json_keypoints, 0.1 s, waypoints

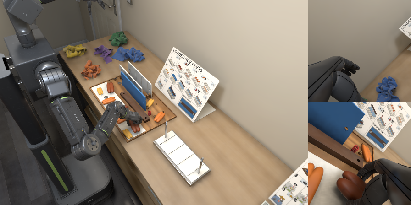R 394 -279 39, 0 0 -100, 97 -22 0, 43, tips 13 9 104, 20 65 105, 6 65 105, -8 33 50, -18 33 45. L 511 346 452, 20 -2 -98, -98 9 -20, 81, tips 13 10 103, 18 -89 104, 3 -90 105, -11 -90 102, -24 -88 86. Base. Camera 11 -1053 1082, 39 58 -71, 83 -56 0
{"right": {"points": [393.8, -278.8, 159.3, 363.1, -271.6, 39.3, 424.6, -285.8, 39.3], "thumb": [12.7, 9.5, 104.2], "index": [20.1, 65.0, 105.2], "middle": [5.6, 65.4, 105.1], "ring": [-8.2, 33.4, 50.4], "little": [-17.7, 33.0, 45.5]}, "left": {"points": [488.0, 348.5, 570.0, 462.4, 350.5, 442.4, 560.6, 341.0, 462.2], "thumb": [12.6, 10.3, 103.3], "index": [17.7, -89.0, 104.2], "middle": [3.3, -89.5, 105.2], "ring": [-10.5, -90.1, 102.1], "little": [-23.7, -87.9, 85.7]}, "base": [0.0, 0.0, 0.000]}

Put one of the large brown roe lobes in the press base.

{"right": {"points": [399.6, -288.7, 220.0, 376.0, -283.3, 100.0, 423.0, -294.0, 100.0], "thumb": [12.9, 16.6, 103.7], "index": [19.5, 62.1, 104.4], "middle": [5.5, 60.9, 104.2], "ring": [-8.2, 34.0, 49.6], "little": [-17.4, 32.9, 45.3]}, "left": {"points": [488.4, 348.3, 570.1, 462.3, 350.3, 442.7, 560.5, 340.9, 462.1]}, "base": [-0.1, 0.0, 0.000]}
